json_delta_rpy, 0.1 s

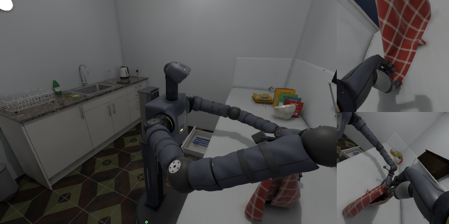R 560 -264 1203, 8 34 -94, -4 94 34, 0, tips 15 38 125, 22 52 126, 1 52 127, -12 47 121, -28 48 110. L 667 1 899, 1 -3 -100, -43 90 -3, 29, tips 15 -25 124, 21 -68 125, 4 -68 125, -13 -69 122, -28 -70 109. Base. Camera 411 -760 1525, -41 81 -41, 89 45 -1

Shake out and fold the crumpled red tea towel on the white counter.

{}
